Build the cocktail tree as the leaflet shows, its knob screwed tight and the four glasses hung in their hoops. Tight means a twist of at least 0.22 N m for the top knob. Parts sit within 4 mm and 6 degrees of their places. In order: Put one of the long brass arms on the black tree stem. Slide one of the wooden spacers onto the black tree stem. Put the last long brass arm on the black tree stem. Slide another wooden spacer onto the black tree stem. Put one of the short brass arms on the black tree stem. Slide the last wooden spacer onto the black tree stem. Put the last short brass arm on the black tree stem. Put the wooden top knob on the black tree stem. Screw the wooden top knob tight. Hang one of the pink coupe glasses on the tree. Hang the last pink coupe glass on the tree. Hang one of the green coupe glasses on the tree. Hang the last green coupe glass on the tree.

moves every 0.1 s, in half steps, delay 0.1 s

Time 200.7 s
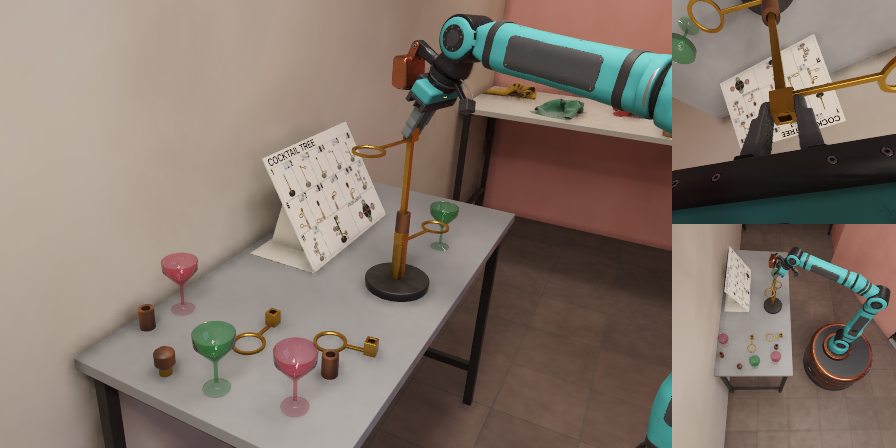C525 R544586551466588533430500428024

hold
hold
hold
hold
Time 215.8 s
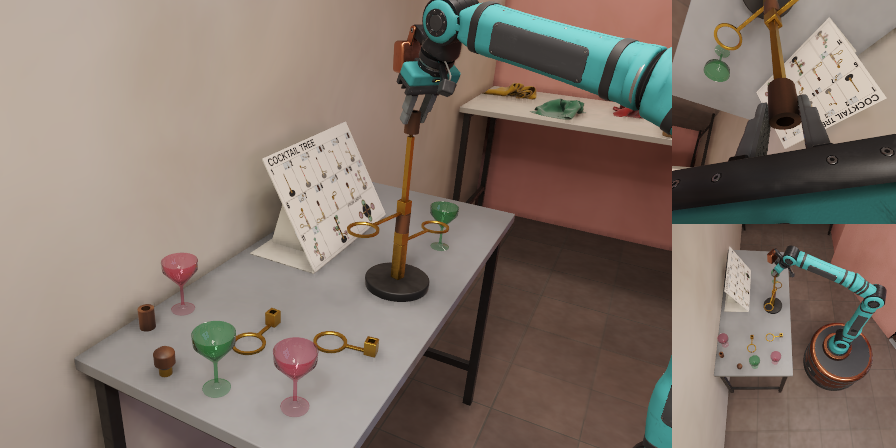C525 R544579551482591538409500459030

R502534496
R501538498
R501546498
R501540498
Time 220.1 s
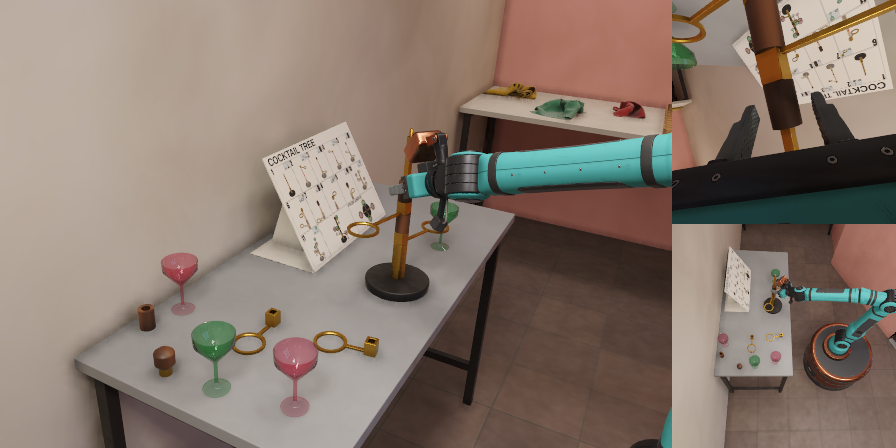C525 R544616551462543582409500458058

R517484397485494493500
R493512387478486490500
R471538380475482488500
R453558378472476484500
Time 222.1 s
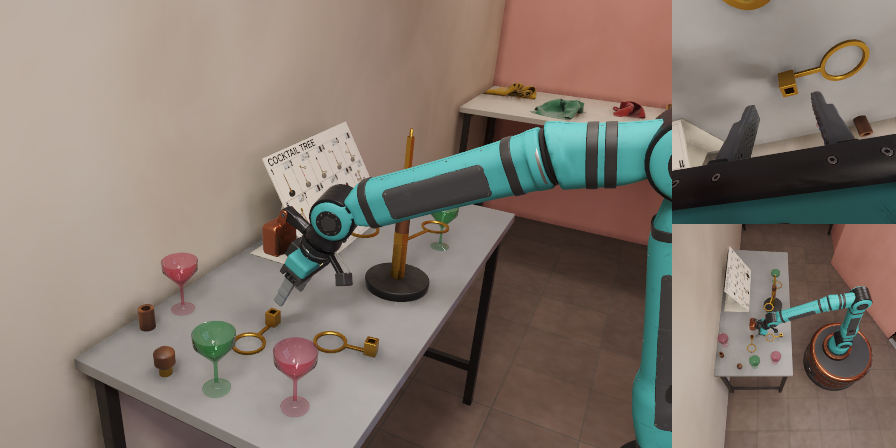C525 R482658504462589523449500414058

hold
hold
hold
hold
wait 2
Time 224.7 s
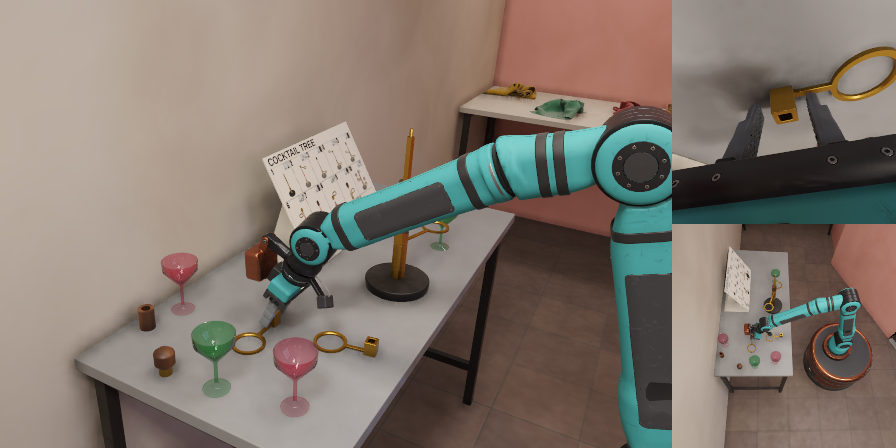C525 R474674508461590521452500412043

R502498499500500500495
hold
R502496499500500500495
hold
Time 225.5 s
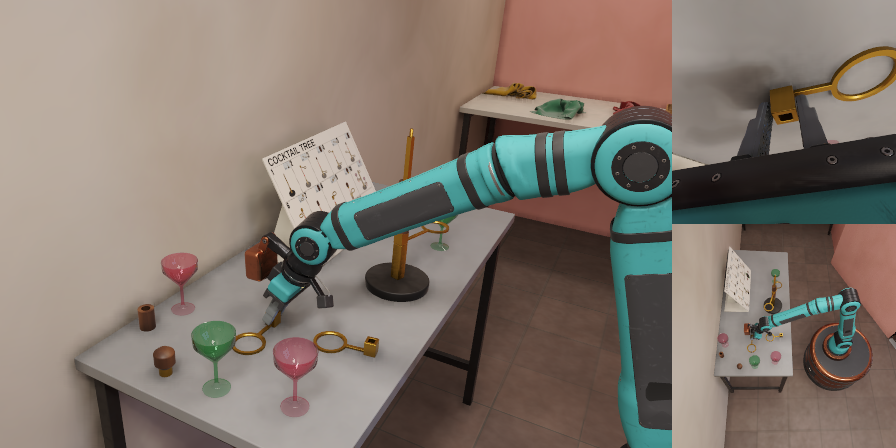C525 R474674508462590521452500412024

R502498499500500500495
hold
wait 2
R505466502501496502500
R510434506501490502500
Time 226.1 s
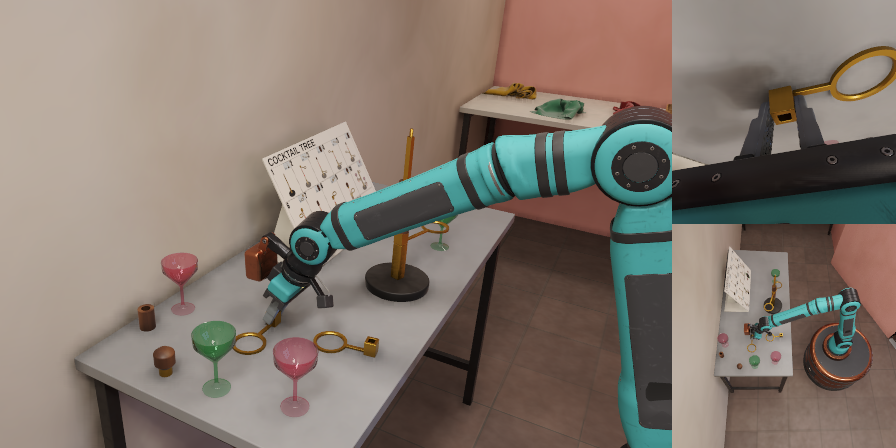C525 R474674508462590521452500412024

R524398514501478502500
R539378523500466500500
R551370531498458501500
R558368534498454501500
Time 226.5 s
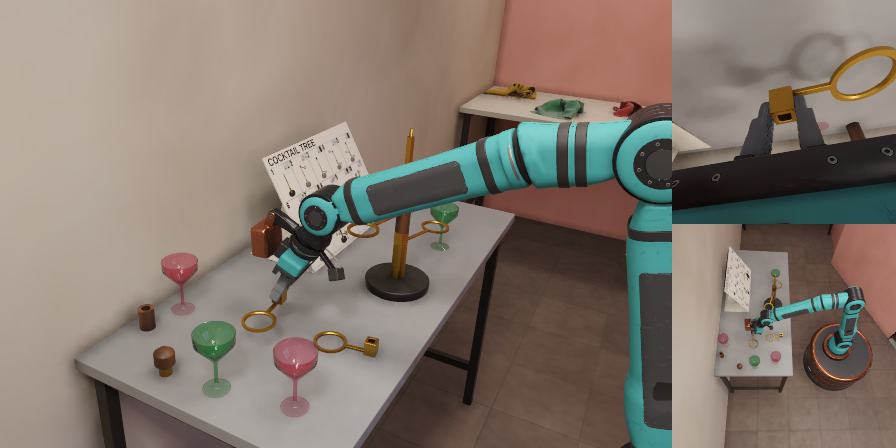C525 R478659510459590516464500407024

R561370536501456502500
R562372537501456502500
R565372536500460500500
R566372537500462500500
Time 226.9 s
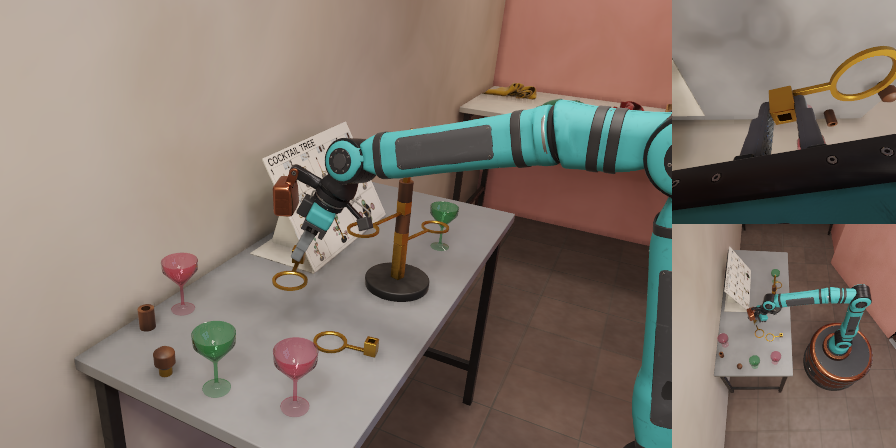C525 R488638516456590505489500401024

R567374537500464500500
R569374538500466500500
R569376537500466500500
R571376539500468500500
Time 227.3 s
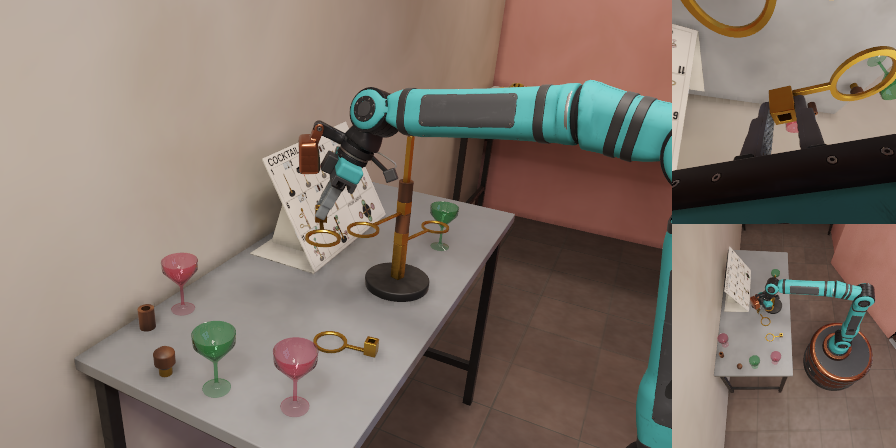C525 R499618522456590496509500400024

R574378541500468500500
R578382543500468500500
R582386546500466500500
R586392550500464500500
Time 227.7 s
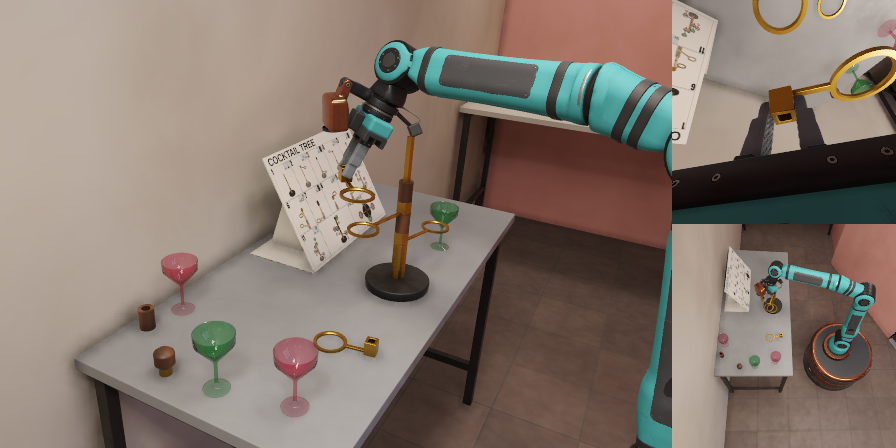C525 R511598529457589488528501404024

R592400554500462500500
R598408558499460497500
R602418562499458497500
R602428564499456497500
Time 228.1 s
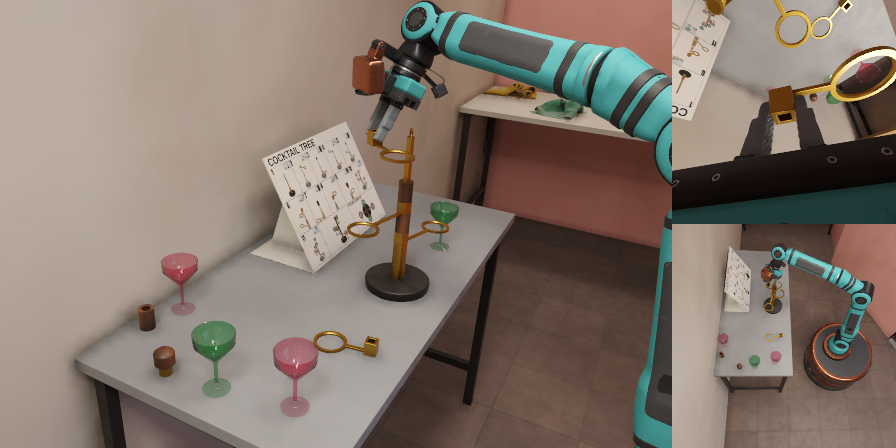C525 R525582538460589479548501412024

R594444560500458500500
R582462553500464500500
R561488539498474499500
R542510525500482497500
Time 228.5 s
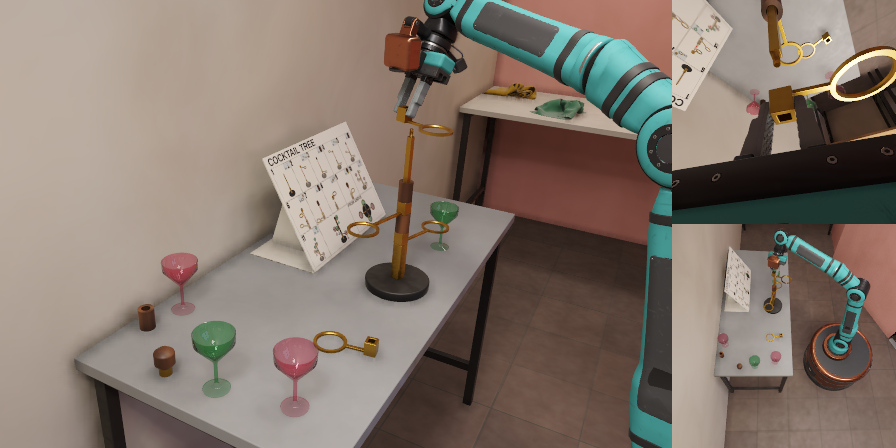C525 R540573547466589471567501426024

R522516512
R510510504
hold
hold
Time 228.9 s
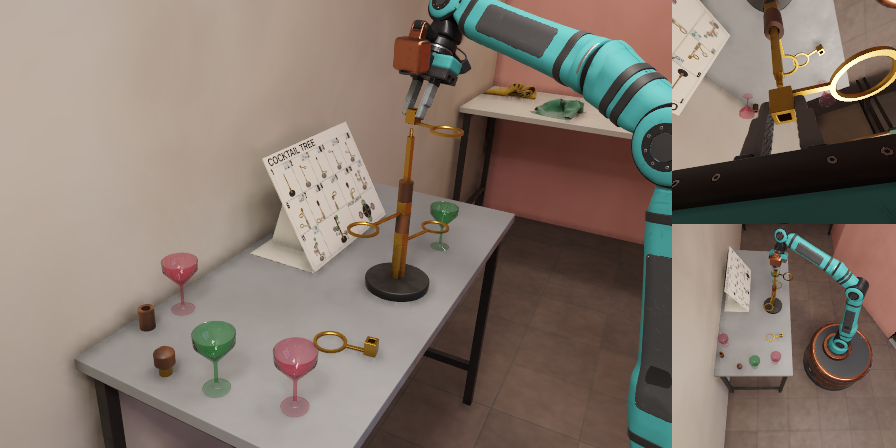C525 R544575550468590469571501430024

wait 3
R500498497
hold
hold
R500502497
R500510497499500499500
R500520497
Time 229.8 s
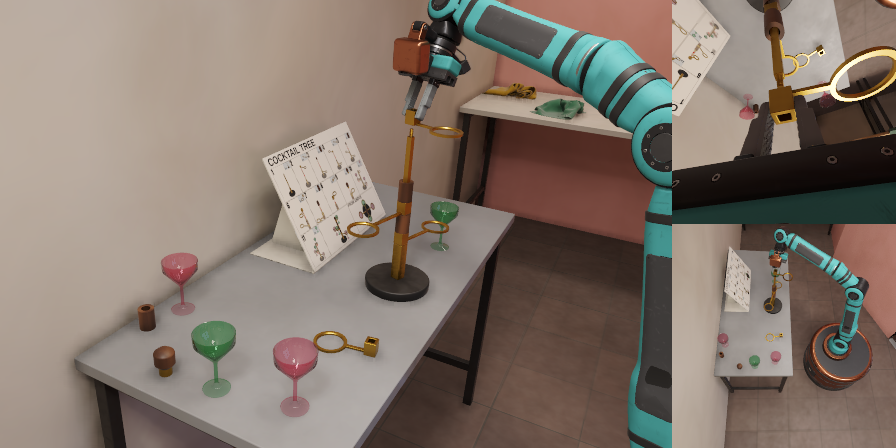C525 R544576550469590469571500430024

R501530499
R503534497
R503532497
R501532499501500499500
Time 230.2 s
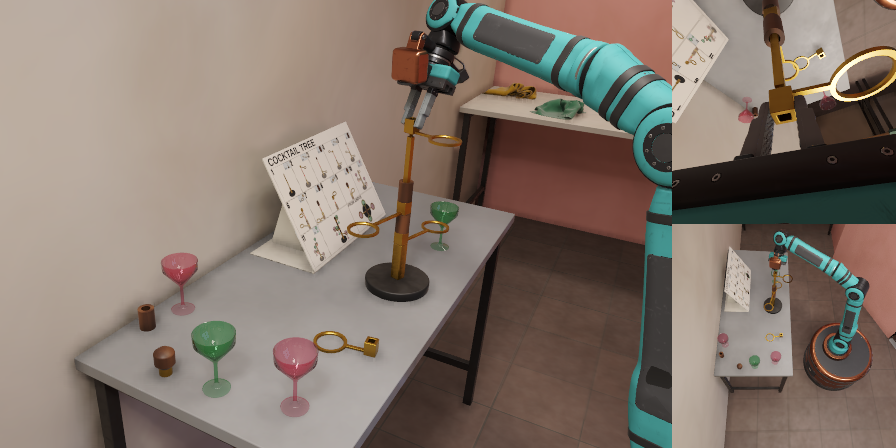C525 R544581550469590468571500430024

R501532499
R501534499
R501536496
R501524496
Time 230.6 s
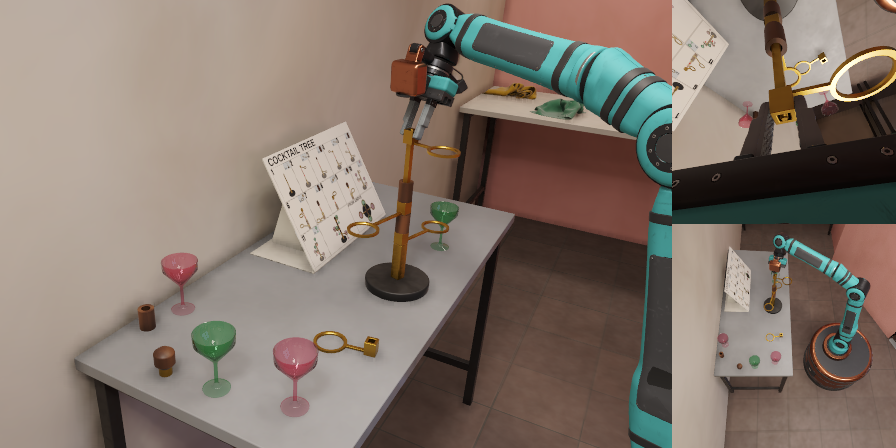C525 R544587550469590469571500430024

hold
R503502497
hold
hold
R499498496489500511508
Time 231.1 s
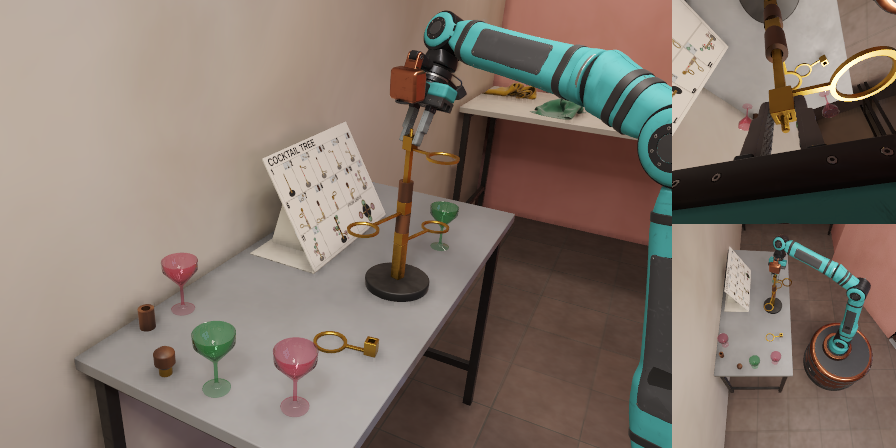C525 R544590550469590469571500430024

R497500494479500521500
R496502493469500531500
R496504493466500534500
R497506494464500535500
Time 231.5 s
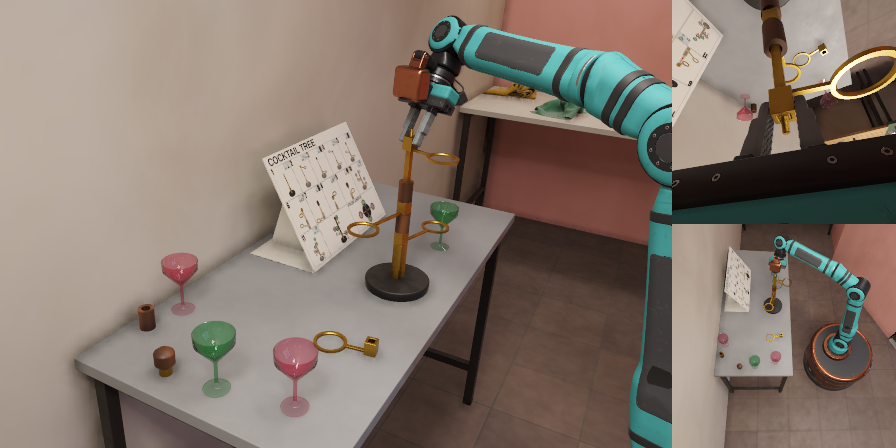C525 R543590550462584462571500430024

R497506494465500535500
R497508494465500535500
R497510494466500534500
R497512494466500534500
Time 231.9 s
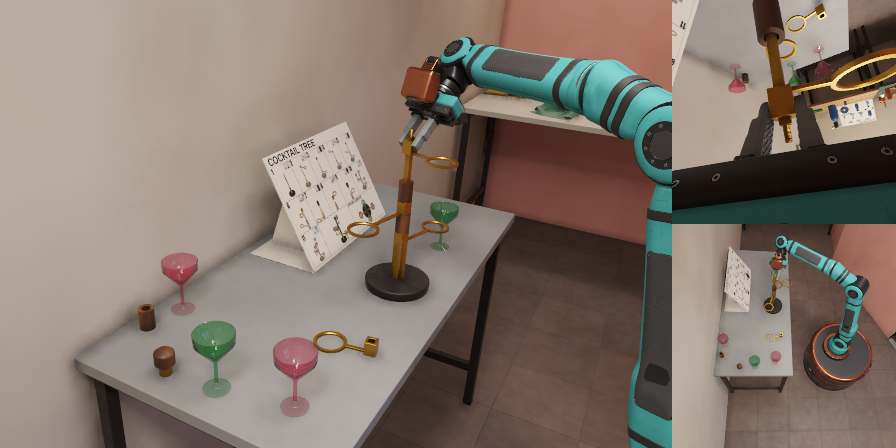C525 R543592549447566447571500430024

R497516494467500532500
R499534496477500523500
R499554496
R499562496
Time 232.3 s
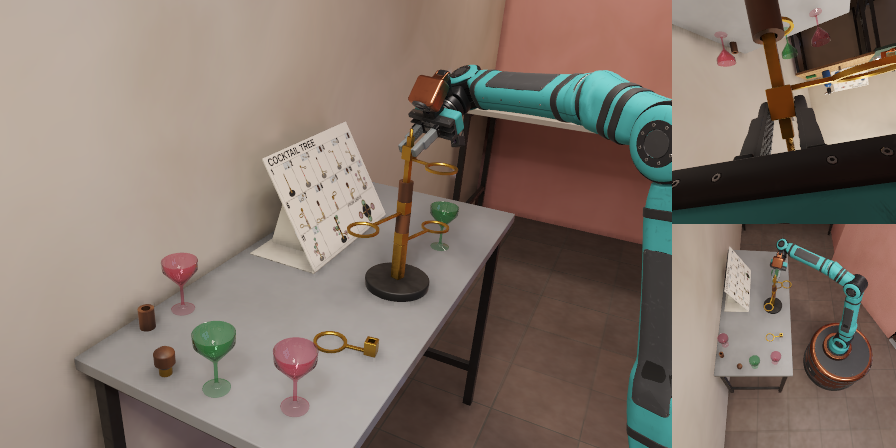C525 R542595549437545437571500429024

R499558496
R499546496
R499534496
hold
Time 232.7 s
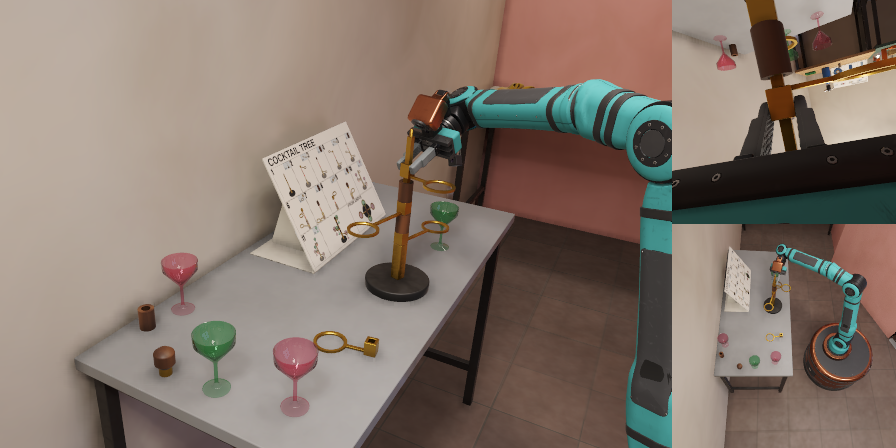C525 R542605549436543436571500430024

R499508496
hold
hold
R500502497501500499538
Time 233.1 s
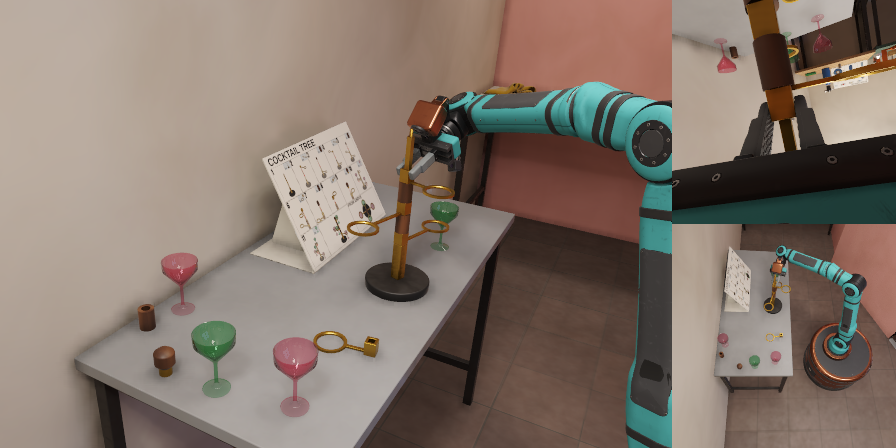C525 R542607549436543436571500430024

hold
hold
R500498497
hold
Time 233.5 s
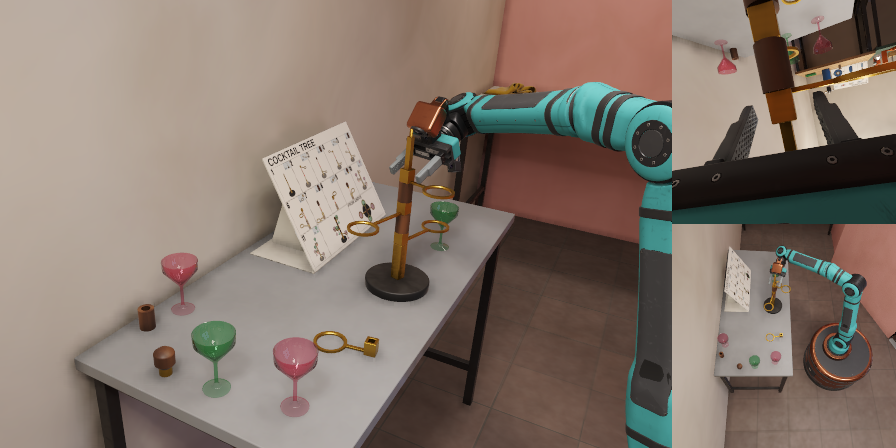C525 R542607549436543436571500430062

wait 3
R506470503500502500500
R507442507501504499500
R497416500503512497500
R479404487506520494500
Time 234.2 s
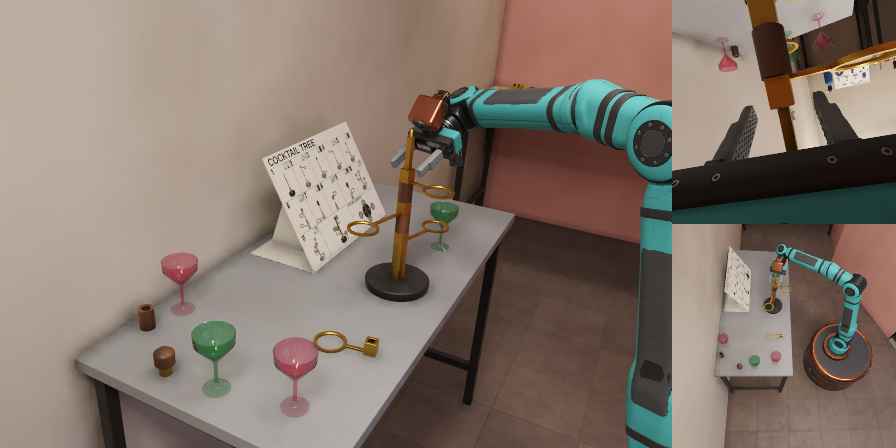C525 R543602550436544437570500429062

R454400467507528493500
R435400452507532493500
R422402443506536492500
R415408440506538492500
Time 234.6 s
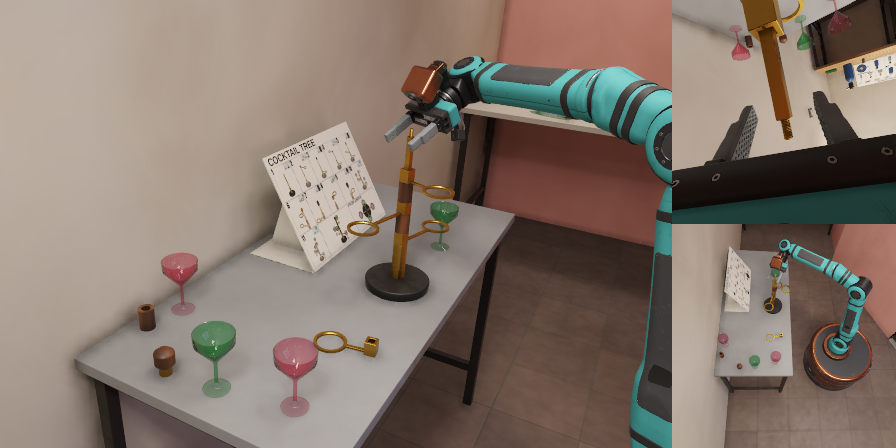C525 R536587545429549449559500419062

R408416437506540492500
R402422438505540491500
R394432439506542489500
R388442441505542489500
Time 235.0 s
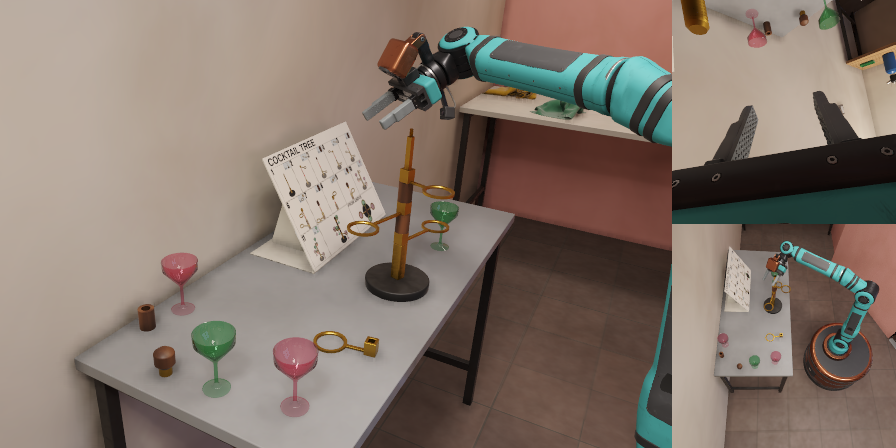C525 R520574535423555466540499408062

R381460448504544489500
R377474453504546489500
R372494460503546488500
R370510464502546490500
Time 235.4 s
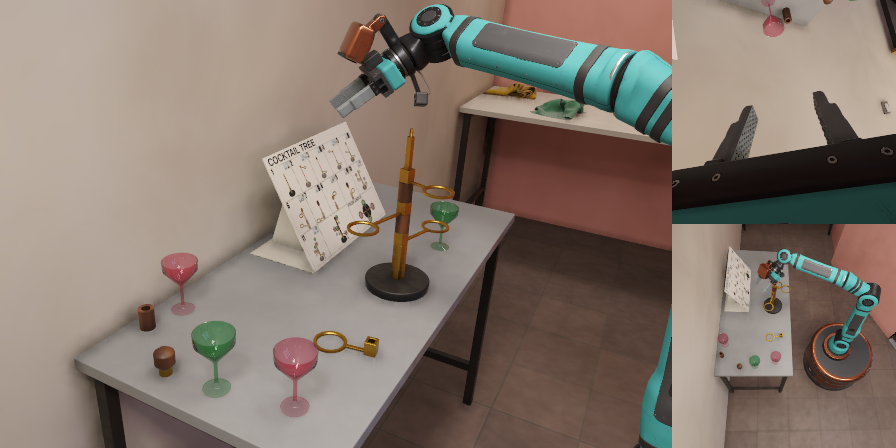C525 R501568527422561487516499401062

R371528471501546490500
R373542474501544490500
R376554478500544490500
R380564479500542492500
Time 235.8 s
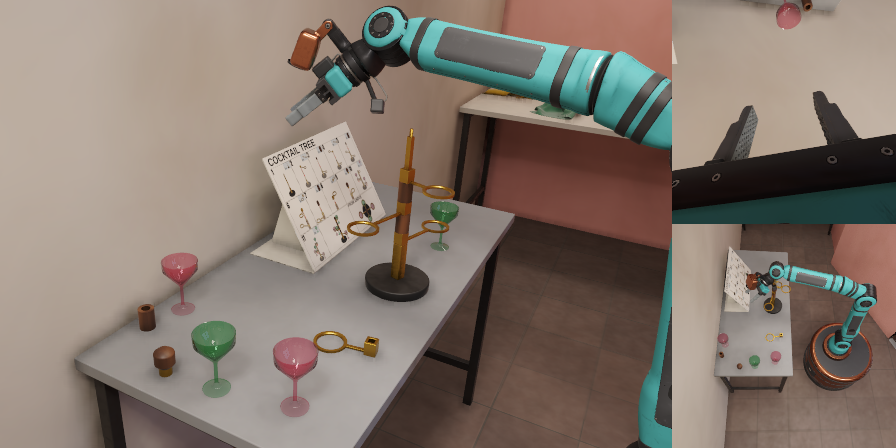C525 R480573523426567506491499400062

R384574478499540492500
R390582478500538492500
R397588476500536492500
R404590473498534494500
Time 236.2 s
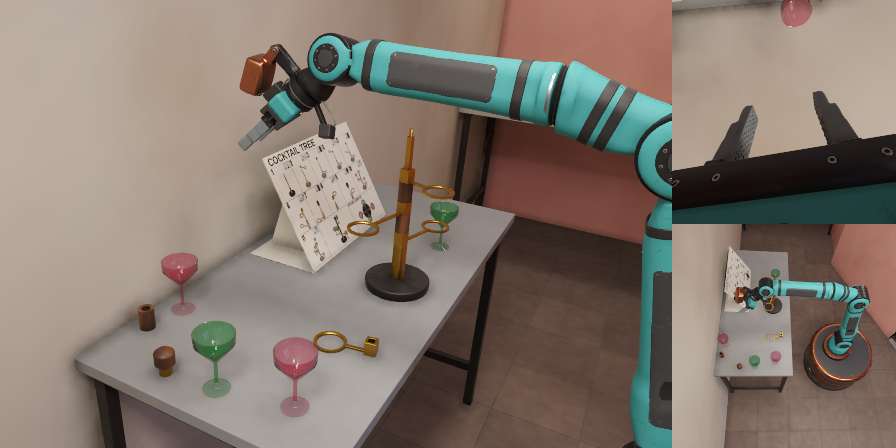C525 R461585520433571522468500405062

R410596469498532494500
R416598466498532496500
R422602462498530496500
R428606459498528496500
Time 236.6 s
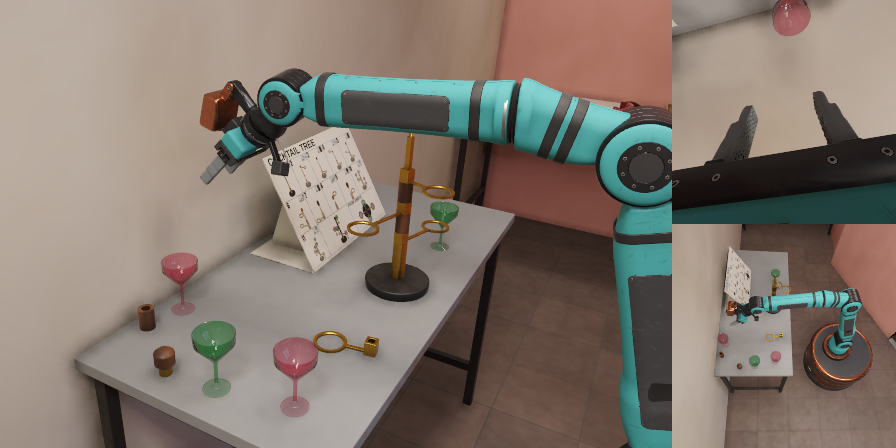C525 R446601515440573533451500413062

R434608455498528497500
R438610452499526498500
R441612451499526498500
R446612448499524498500
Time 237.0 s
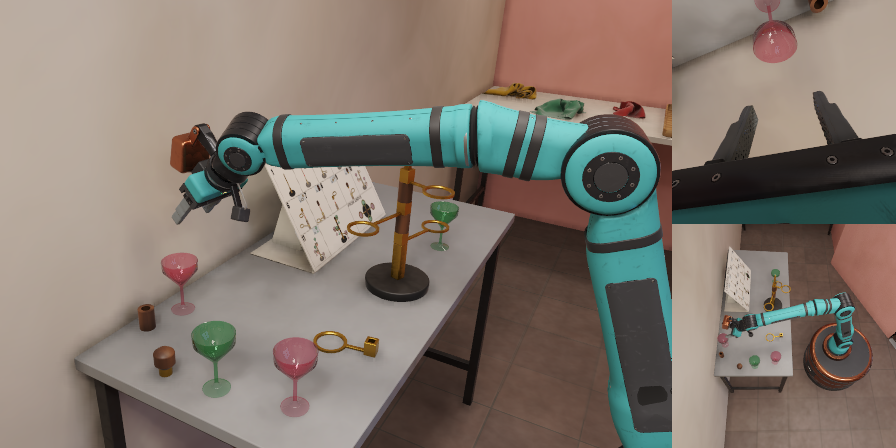C525 R434619508448575541438500421062

R449612446499524498500
R451614447499522498500
R454612448499520499500
R456610451499520499500
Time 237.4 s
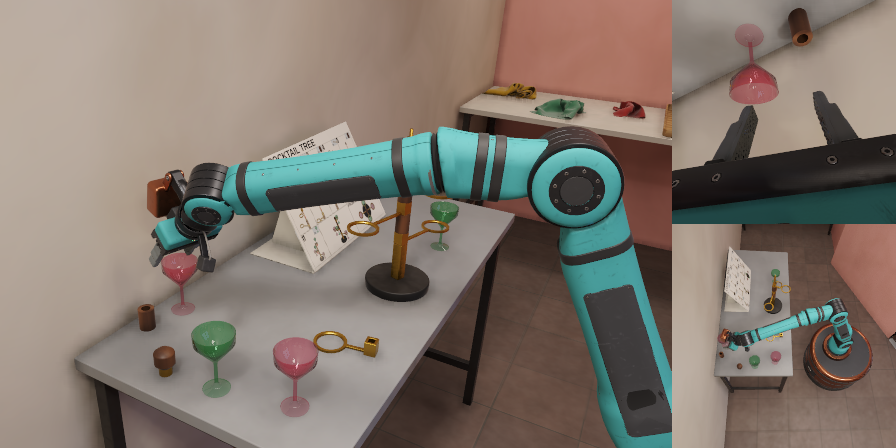C525 R426638499454575547428500430062

R461600460500518500500
R466586472500514500500
R473566488
R479550501499506502500
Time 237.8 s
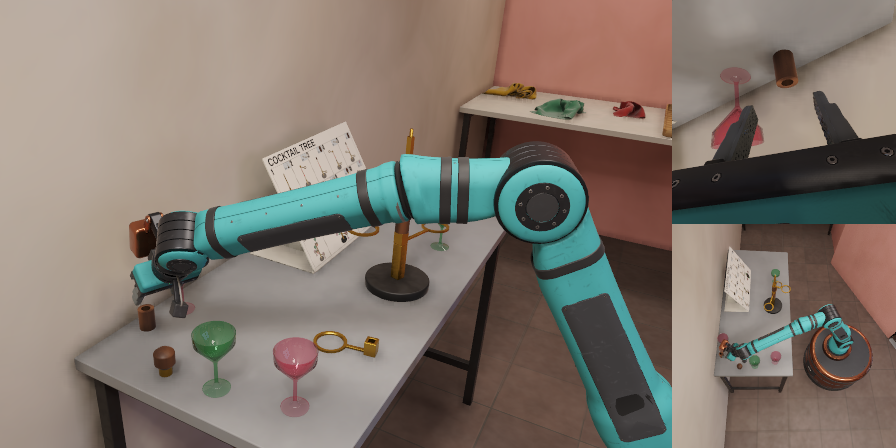C525 R419655493460576551422500438062

R488528506
R495514503
R499502502500500500500
hold
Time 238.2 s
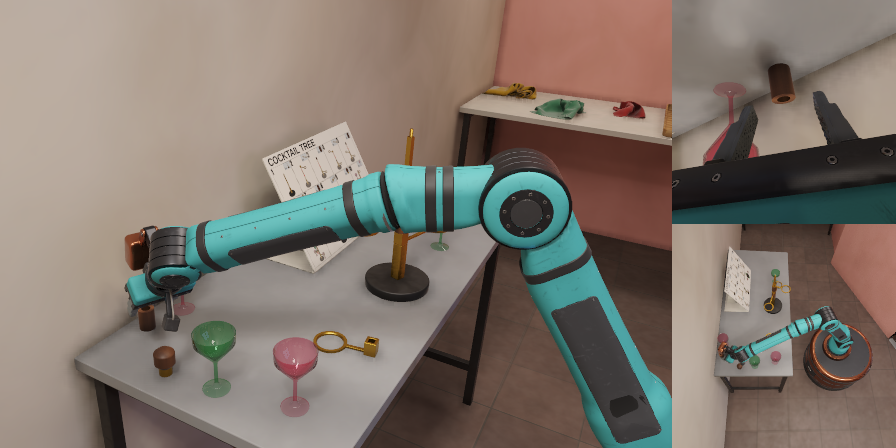C525 R416660494460576552421500439062

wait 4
R504494501
hold
hold
R504496501
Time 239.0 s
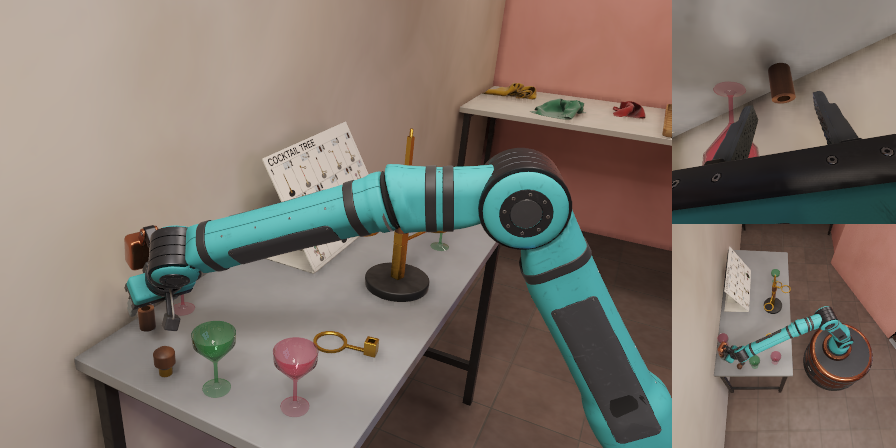C525 R416660494460576552421500439062

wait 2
R495514514
R486530525
R479546534
R478546536
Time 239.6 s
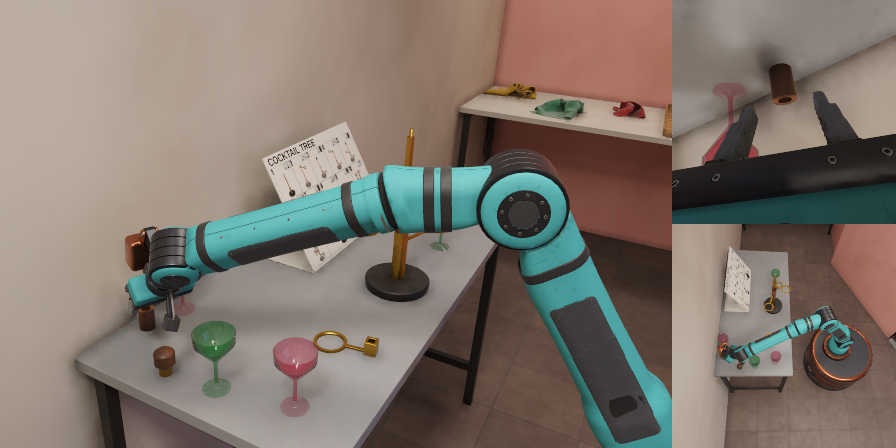C525 R416662496460576552421500439062

R480540530502500501500
R485528523
hold
R498506506
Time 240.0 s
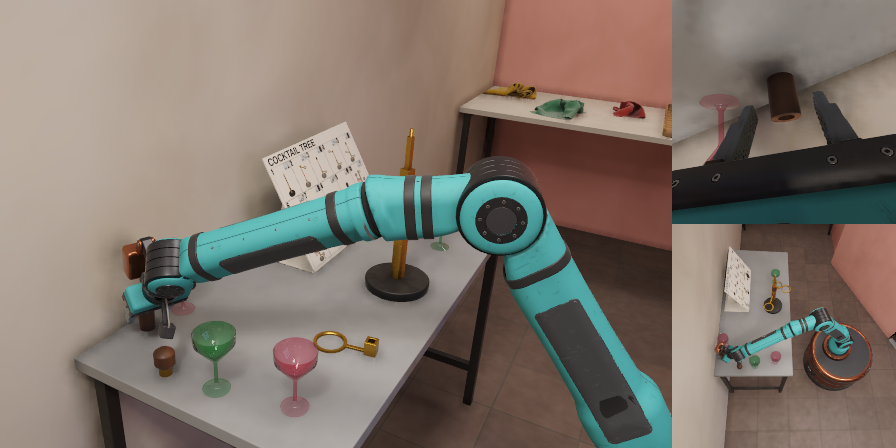C525 R412669501460576552421500439062

hold
hold
hold
R502496501500500500497
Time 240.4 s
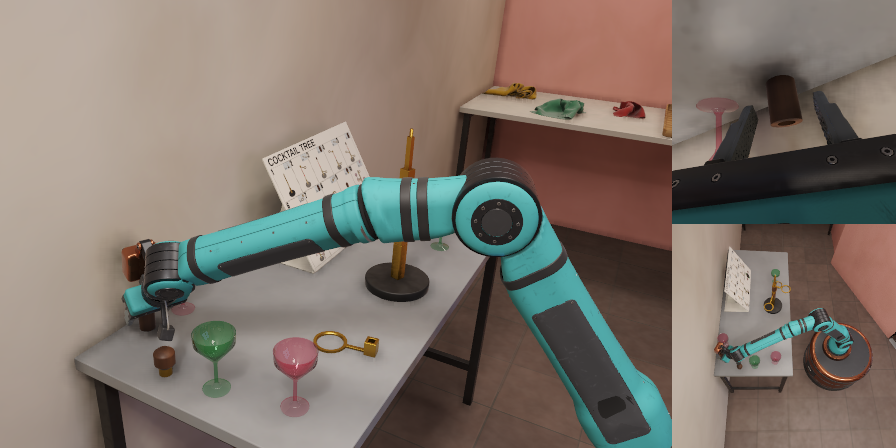C525 R411671502460575552421500439062

hold
R503496500500500500497
hold
R503496500500500500497
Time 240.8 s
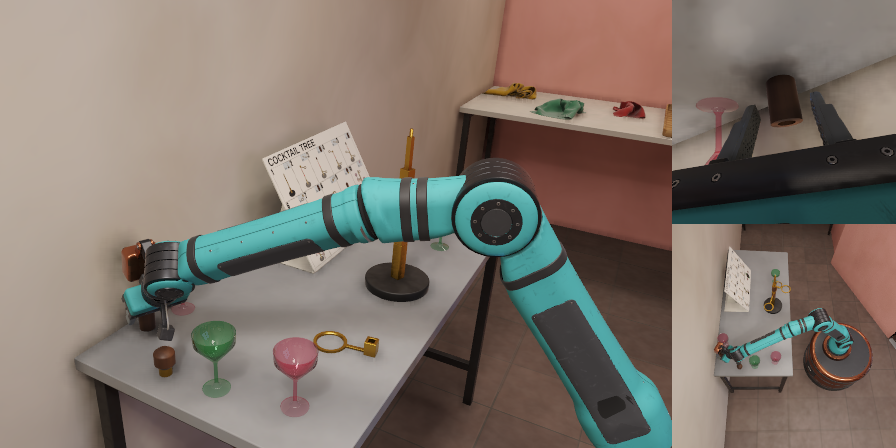C525 R411671502460575552421500439056

hold
R501496498500500500497
hold
R501496498500500500497
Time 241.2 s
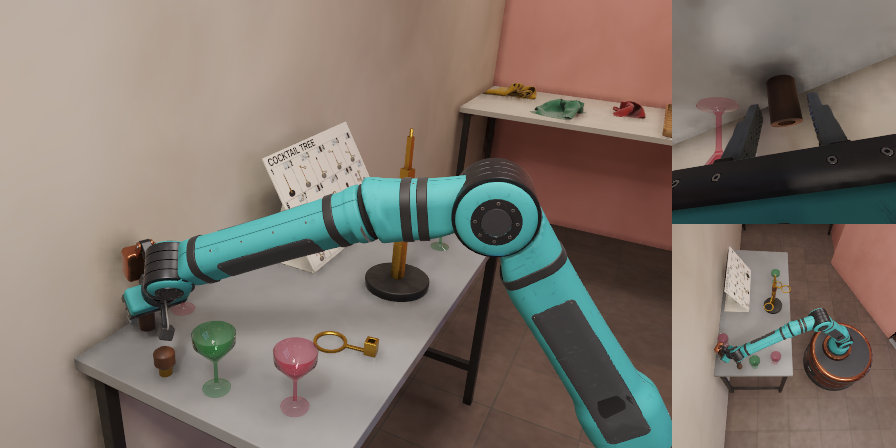C525 R411671502460575552421500439050

hold
R502496501499500502497
hold
R503496500500500500497
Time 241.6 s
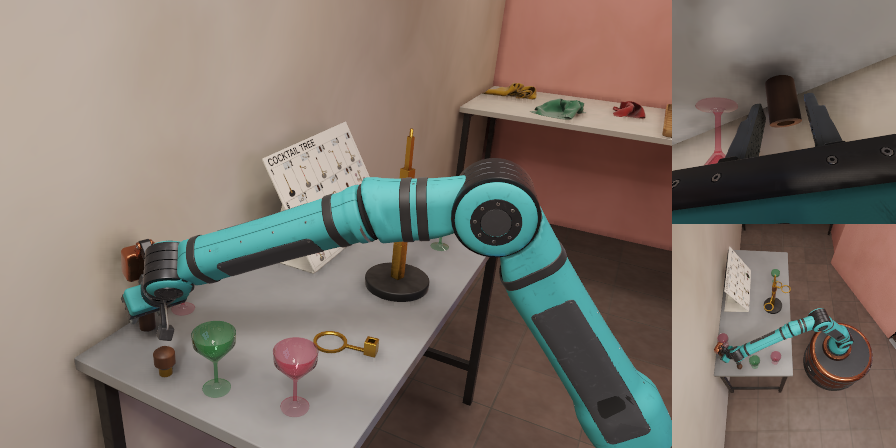C525 R411671502460576552421500439044

R503496500
R503496500500500500497
hold
R503496500500500500497
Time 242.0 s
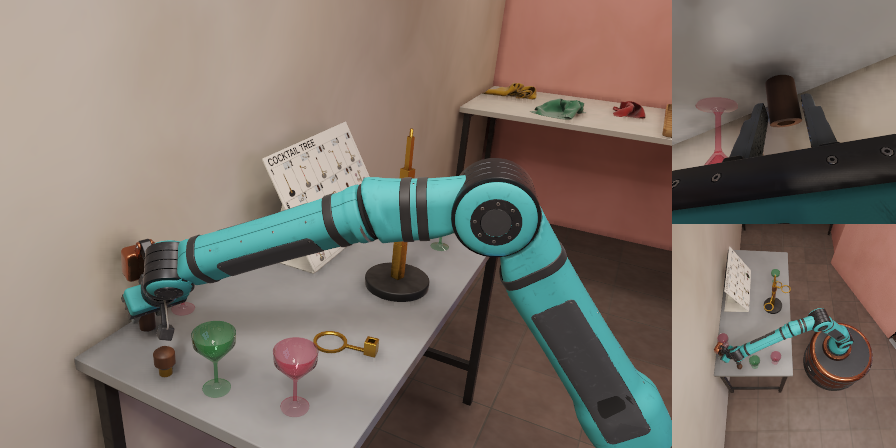C525 R411671502460576552421500439038

hold
R503496500500500500497
hold
R503496500502500501497
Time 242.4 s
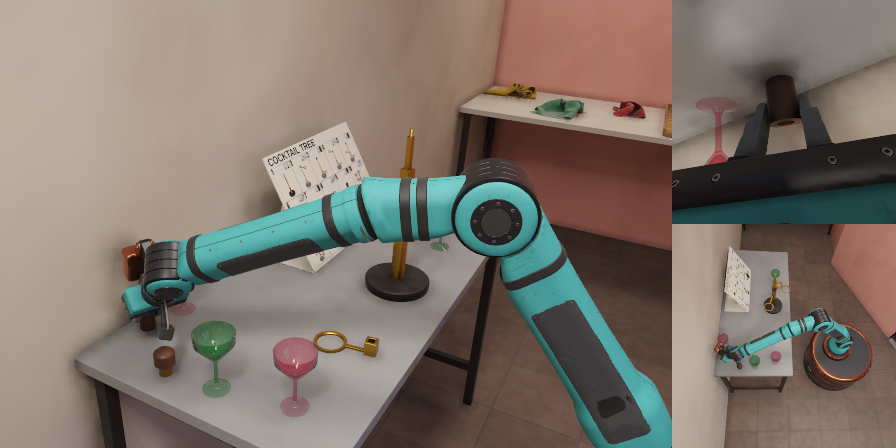C525 R411671502460576552421500439032

hold
R501496498500500500497
hold
R502496501500500500497
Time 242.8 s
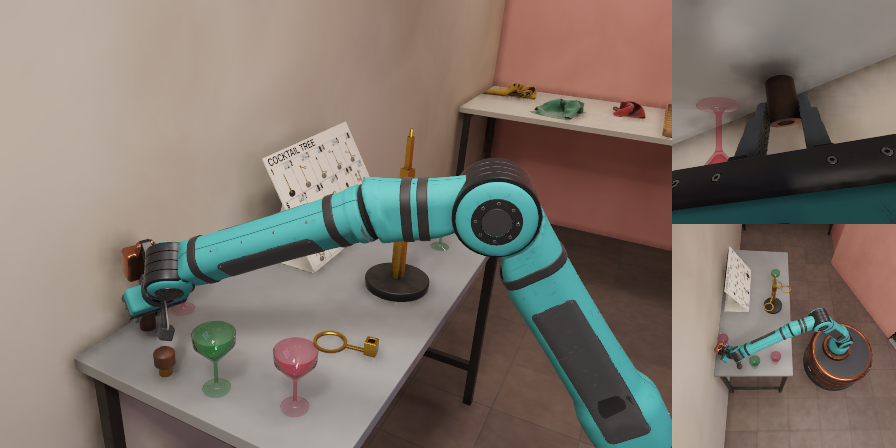C525 R411671502460575552421500439031

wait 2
R503496500
hold
R504482498
R506454495
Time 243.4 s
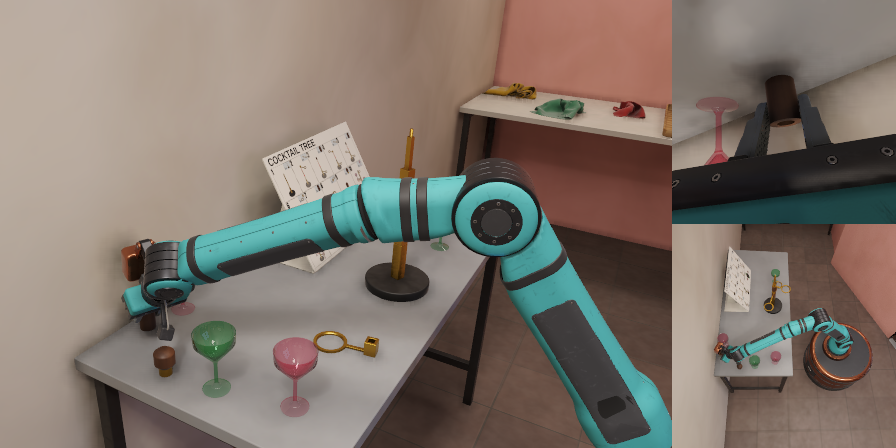C525 R411671502460575552421501439031

R520422487
R538400474
R557392468
R570388468
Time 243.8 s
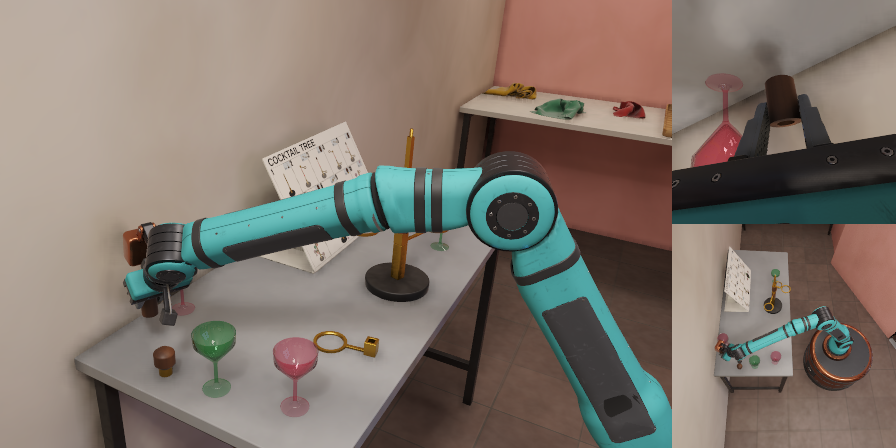C525 R415659499460575552421500439031

R580388478
R586388490
R589390506
R591392517
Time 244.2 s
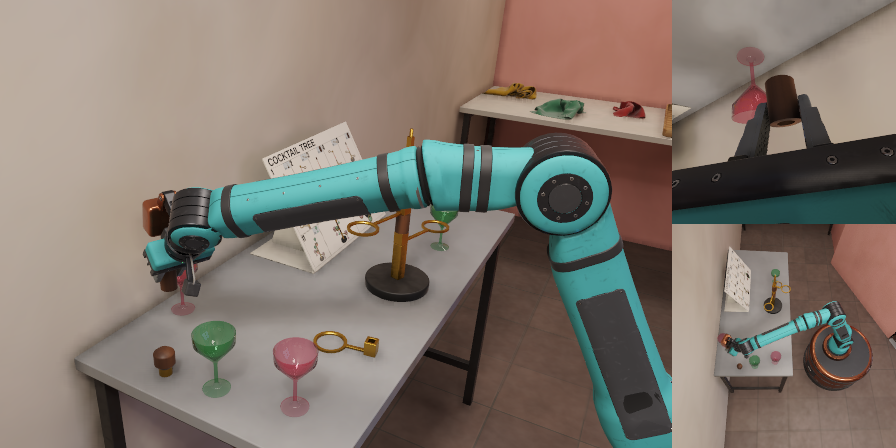C525 R427641496460575552421500439031

R592396525
R594400532
R596402539
R598404543
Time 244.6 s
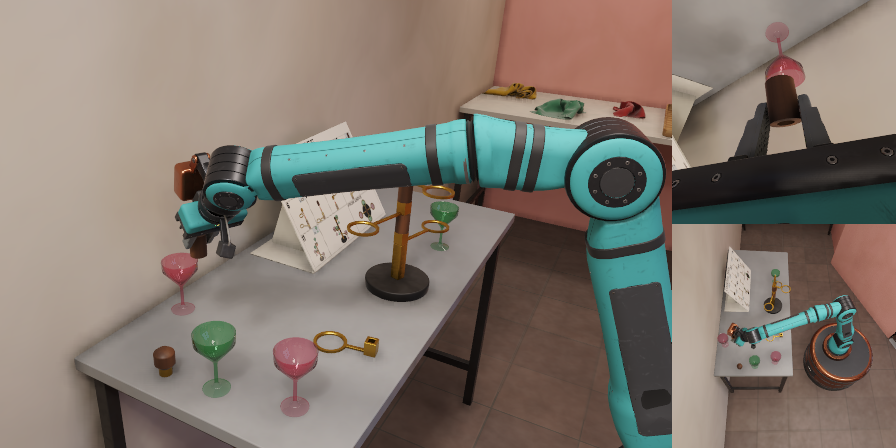C525 R442625500460575552421500439031

R600408547
R603414550
R605418551
R606422552
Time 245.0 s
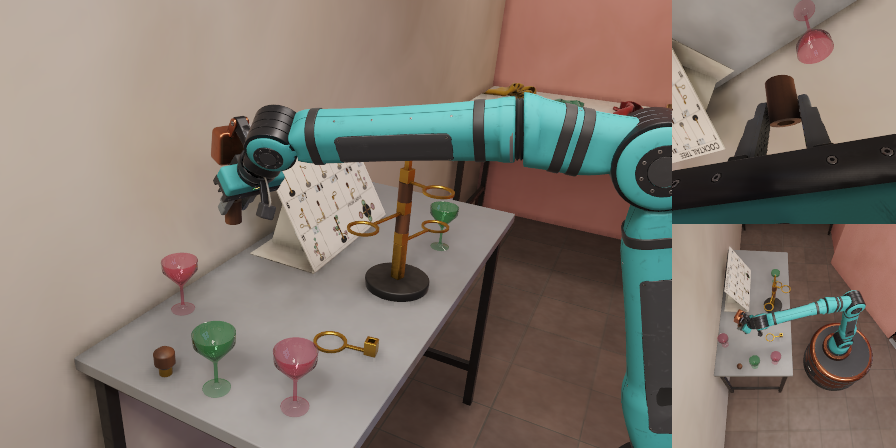C525 R458611508460575552421500439031

R607424555
R610430554
R611432556
R613436557500500500500
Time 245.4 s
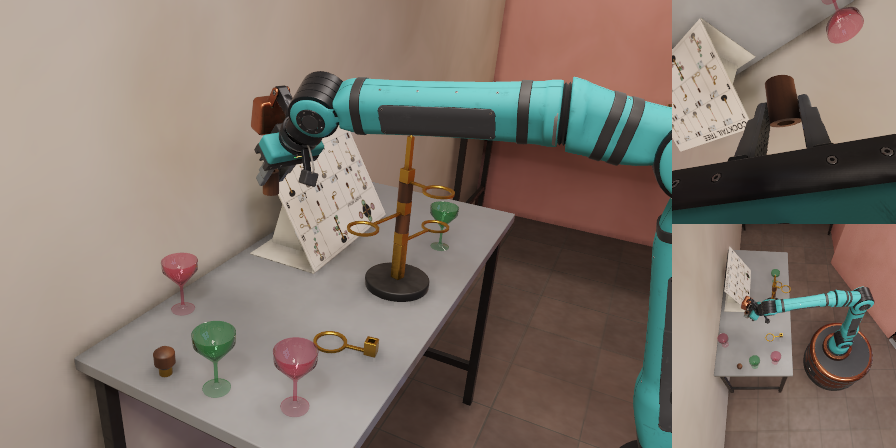C525 R475599517460575552421500439031

R614436558
R616440557
R617442558
R617444558
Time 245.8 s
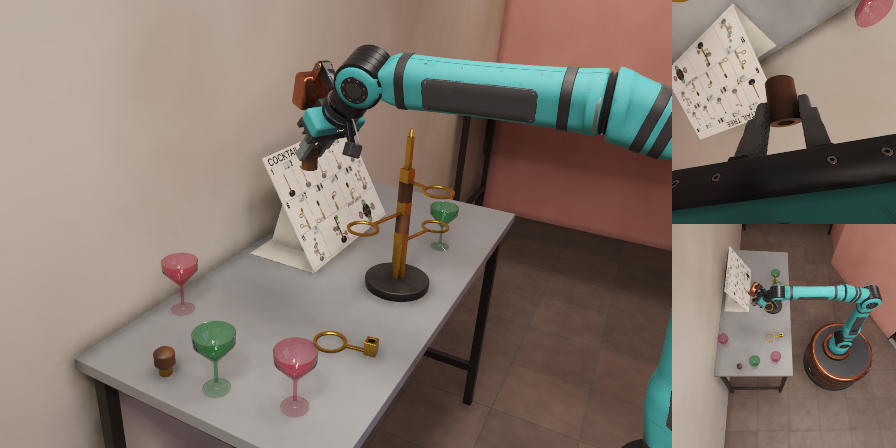C525 R493589526460575552421500439031

R617446558
R617448558
R619448559
R619450559
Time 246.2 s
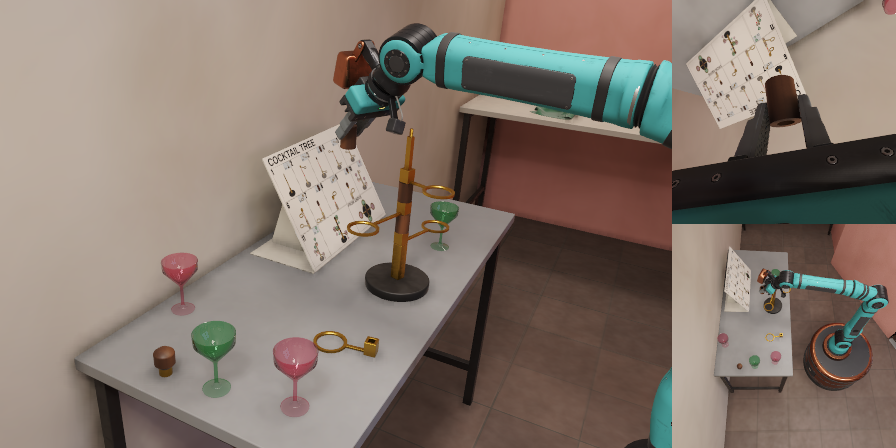C525 R512581536460576552421500439031

R619452559
R615456557
R606462552
R594468545
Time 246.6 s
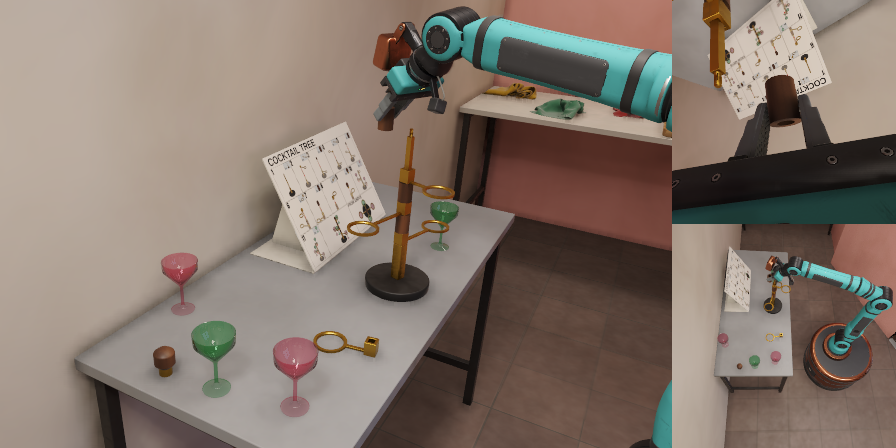C525 R531573546460576552421500439031

R576484536500502500500
R556500526
R536510515
hold
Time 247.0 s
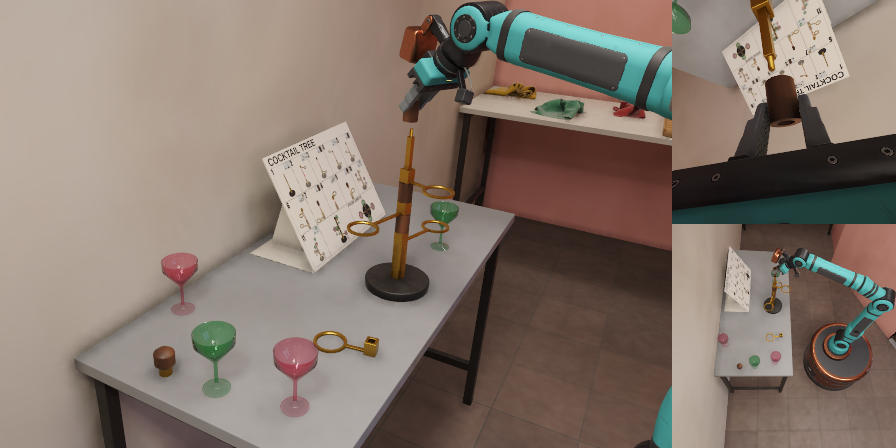C525 R543571552460576552421499439031

R509504502
hold
hold
hold
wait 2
